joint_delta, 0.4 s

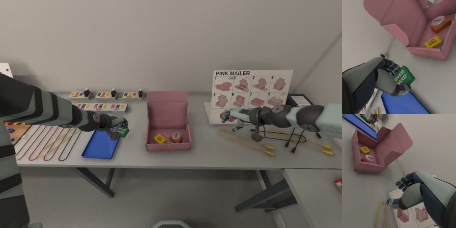R joints 152 46 4 116 -1 -7 -68, 506 -251 975, 14 10 -99, 78 61 17, 40, tips 13 13 105, 17 65 105, 3 66 105, -10 66 102. L joints 140 14 -5 115 -14 7 -34, 515 225 917, 0 0 -100, -93 35 0, 39, tips 12 -13 104, 17 -65 105, 3 -65 105, -10 -65 102. Torso joints 714. Base. Head 0 47. Camera 134 -1 1446, 68 0 -73, 0 -100 0

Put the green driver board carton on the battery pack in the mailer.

R500500500500500500500501t500500500i500500500m500500500r499500500 L494492519521431462363485t500488498i500506499m499504500r499502500 B500500500
